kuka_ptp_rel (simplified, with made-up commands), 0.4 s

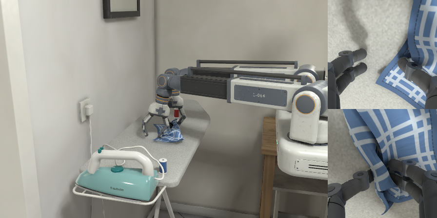R joints 8 87 167 4 -92 -13, 614 -236 899, -7 8 -99, 99 8 -6, 13, tips 0 -14 142, 12 16 144, -12 16 144. L joints -26 88 208 -11 -78 51, 672 -78 904, 23 10 -97, -89 -39 -25, 44, tips 0 31 146, 12 -30 147, -12 -30 147. Torso joints 659. Camera 209 1355 1451, 27 -92 -28, -96 -28 0

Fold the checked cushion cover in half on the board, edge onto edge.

R: PTP_REL {A1 -0.10, A2 0.21, A3 1.5, A4 0.01, A5 -0.20, A6 0.12}
R: GRIP(4.9)
R: SET_thumb({thumb_x 0.0, thumb_y 1.2, thumb_z 0.5})
R: SET_index({index_x 0.0, index_y -1.1, index_z 0.3})
R: SET_middle({middle_x 0.0, middle_y -1.0, middle_z 0.1})
L: GRIP(46.0)
